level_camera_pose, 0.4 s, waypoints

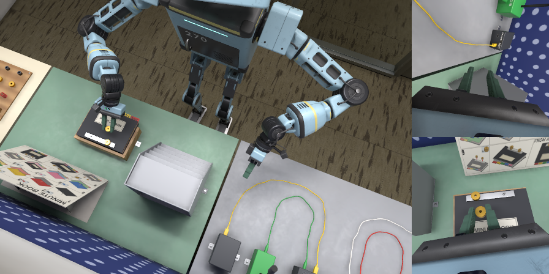R -382 1191 437, -23 78 -58, -95 -7 29, 24. L 185 1159 243, -37 68 -63, -35 -73 -59, 30. Base. Camera 1324, 2 95 32, 100 -2 0
R404798359477578442405493529024 L546790311463568437465427441030 B500500500

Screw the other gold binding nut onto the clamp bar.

R387801361473570434407500538000
